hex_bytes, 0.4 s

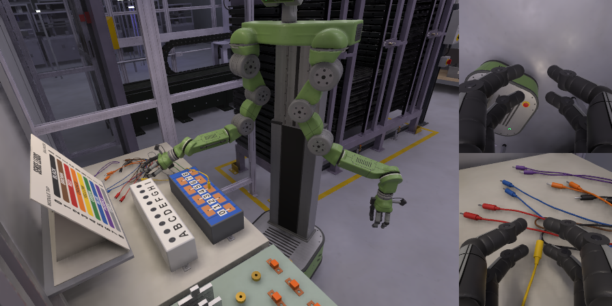R -459 708 1128, -90 42 -14, -15 0 99, 18, tips 18 -17 147, 18 17 147, -18 17 147, -18 -17 147. L 625 919 928, 0 100 0, -21 0 -98, 26, tips 18 21 147, 18 -21 147, -18 -21 147, -18 21 147. Base. Camera 1586, -3 49 87, 100 6 0

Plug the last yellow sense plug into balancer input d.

79A80B81F8507FD7E1DB0800800800800800800800800800800800800800800800800800800CC1800800800800800800800800800800800800800800800
